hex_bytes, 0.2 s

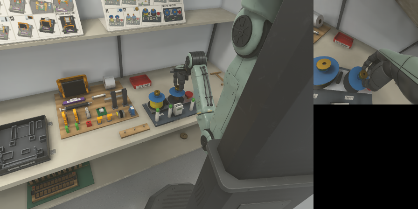R 156 621 851, 0 100 1, -11 -1 99, 22, tips 11 35 147, 31 80 150, 6 71 147, -14 52 67. Base. Camera 747, 4 67 75, 100 -6 0

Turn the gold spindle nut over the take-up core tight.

8008008008008008009AE84C78E80E7FF8478008138B681D8007F783E800800803
